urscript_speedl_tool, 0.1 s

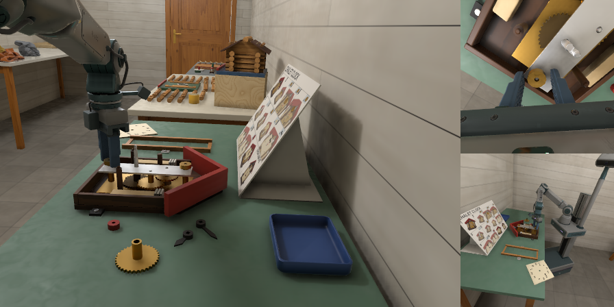R -259 294 730, 0 100 0, 68 0 -74, 37. Base. Camera 1186, 2 35 94, 100 -5 0

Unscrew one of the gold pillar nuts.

speedl(in_tool([0.000, 0.000, 0.000, 0.00, 0.00, 0.00]), a=5)
rq_move(151)
set_base([0.001, 0.000, -0.01])
